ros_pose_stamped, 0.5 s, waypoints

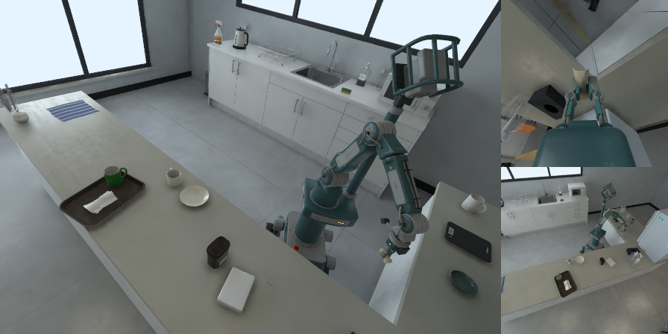R 436 177 231, 0 1 -100, -37 93 1, 10. Base. Camera 1070 -363 1052, -77 -6 -64, -17 98 12
pose: {position: {x: 0.4356, y: 0.1772, z: 0.2312}, orientation: {x: 0.189, y: -0.982, z: -0.003, w: 0.000}}
gripper: {position: 0.0105}
base: {forward: 0.0000, left: 0.0000, turn_left: 0.000}

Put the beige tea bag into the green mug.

pose: {position: {x: 0.4356, y: 0.1767, z: 0.2312}, orientation: {x: 0.189, y: -0.982, z: -0.003, w: 0.001}}
gripper: {position: 0.0099}
base: {forward: 0.0019, left: -0.1189, turn_left: -0.167}
